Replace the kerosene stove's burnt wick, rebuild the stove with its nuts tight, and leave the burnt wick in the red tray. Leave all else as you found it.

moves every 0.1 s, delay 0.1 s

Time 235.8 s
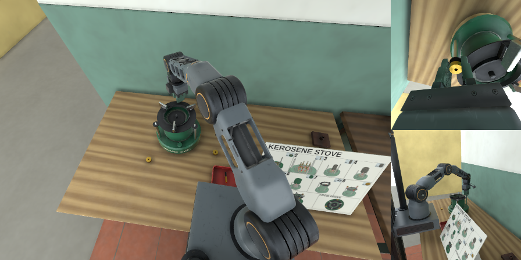C559 R477659392499600501542501409023e512581320 E509558

R499502499500559499500
R499502499500557499500
R499502499500551500500
R499502499500541500510
R499502499500524500509
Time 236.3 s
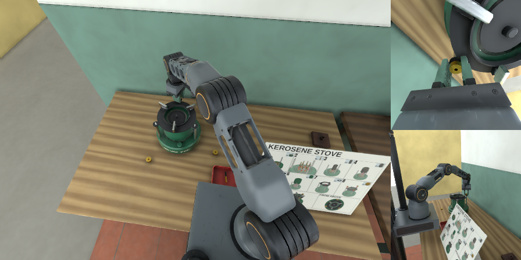C559 R477659392500600500444500417023e512581320 E509558

hold
hold
hold
hold
R501500501
hold
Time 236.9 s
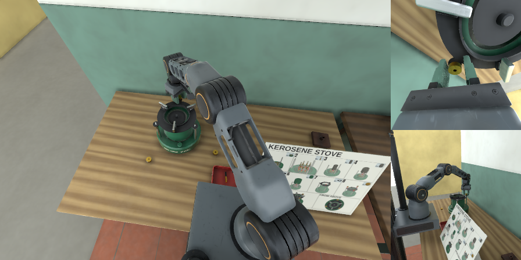C559 R477660391500600500434500425032e512581320 E509558

hold
hold
R500499500500484500500
R500499500499466500500
R500500499499453500500
R500501499500445500500
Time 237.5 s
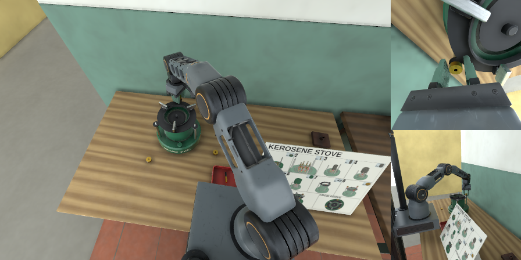C559 R477659392500600500454500411032e512581320 E509558

R500499500500442500500
R500499500499442500500
R500500500499442501500
R500500500500442501500
R500500500500442500500
